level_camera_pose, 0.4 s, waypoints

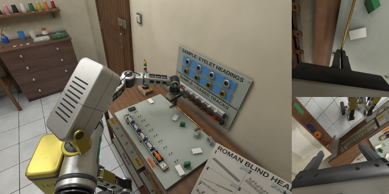R 3 547 68, 0 100 0, -11 0 99, 110. L 194 775 848, 11 99 7, -84 13 -53, 5. Base. Camera 862, -1 64 77, 100 1 0
R501637267500600500489500599110 L549694462511599507416513447005 B500500500

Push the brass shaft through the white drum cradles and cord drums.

L514693473507600504415509447000
